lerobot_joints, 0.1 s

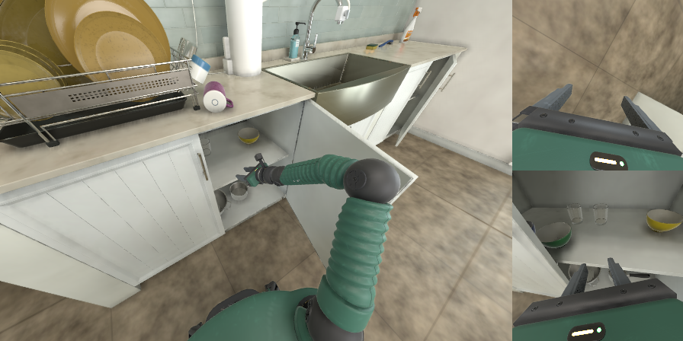R joints 50 36 43 112 118 12 14, 655 -227 604, 79 28 -55, 42 -90 14, 46. L joints 129 53 22 137 -25 -9 24, 75 486 322, 33 15 -93, 84 40 36, 110. Torso joints 206. Base. Head -26 45. Camera 104 -33 1196, 64 -31 -70, -43 -90 0
{"right_j1.pos": 49.9, "right_j2.pos": 35.7, "right_j3.pos": 43.3, "right_j4.pos": 112.1, "right_j5.pos": 118.0, "right_j6.pos": 12.4, "right_j7.pos": 14.2, "right_grip.pos": 42, "left_j1.pos": 129.2, "left_j2.pos": 53.5, "left_j3.pos": 22.1, "left_j4.pos": 136.9, "left_j5.pos": -24.7, "left_j6.pos": -8.6, "left_j7.pos": 24.0, "left_grip.pos": 100, "t1.pos": 205.6, "forward.pos": 0.0, "left.pos": 0.0, "turn_left.pos": 0.0, "pan.pos": -25.7, "tilt.pos": 44.6}

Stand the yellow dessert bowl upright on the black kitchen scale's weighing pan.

{"right_j1.pos": 49.9, "right_j2.pos": 35.6, "right_j3.pos": 43.3, "right_j4.pos": 112.1, "right_j5.pos": 118.1, "right_j6.pos": 12.5, "right_j7.pos": 14.2, "right_grip.pos": 42, "left_j1.pos": 129.2, "left_j2.pos": 53.5, "left_j3.pos": 22.1, "left_j4.pos": 136.8, "left_j5.pos": -24.7, "left_j6.pos": -8.6, "left_j7.pos": 24.0, "left_grip.pos": 100, "t1.pos": 205.6, "forward.pos": 47.2, "left.pos": -37.1, "turn_left.pos": 0.1, "pan.pos": -25.8, "tilt.pos": 44.6}
